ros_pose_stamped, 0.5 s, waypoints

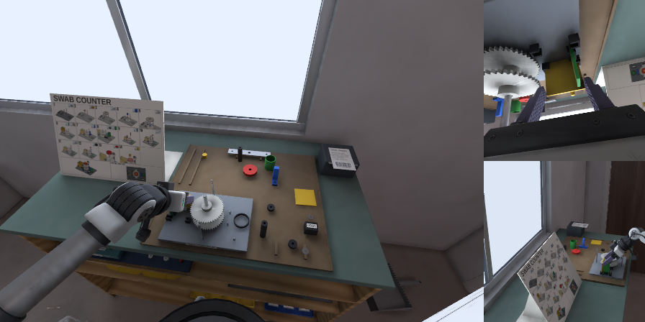R 665 21 90, 56 -30 -77, 47 88 0, 67. Base. Head -20 43. Camera 248 -28 596, 68 -25 -69, -34 -94 0
pose: {position: {x: 0.6653, y: 0.0206, z: 0.0900}, orientation: {x: 0.227, y: 0.914, z: -0.083, w: 0.327}}
gripper: {position: 0.0667}
base: {forward: 0.0000, left: 0.0000, turn_left: 0.000}
head: {pan: -0.350, tilt: 0.758}

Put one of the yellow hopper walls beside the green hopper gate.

pose: {position: {x: 0.6653, y: 0.0206, z: 0.0891}, orientation: {x: 0.227, y: 0.913, z: -0.083, w: 0.329}}
gripper: {position: 0.0777}
base: {forward: -0.0001, left: -0.0001, turn_left: 0.000}
head: {pan: -0.352, tilt: 0.758}
